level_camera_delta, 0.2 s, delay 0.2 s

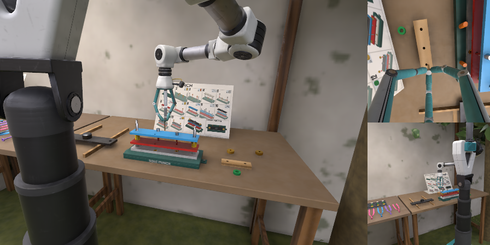R -83 240 845, 0 100 0, -77 0 -64, 8, tips 0 -11 199, 10 5 199, -8 5 199. Base. Camera 351, 1 29 96, 100 -4 0

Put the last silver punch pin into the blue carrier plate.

R489428402499507499492t500512495i481491492m518490492
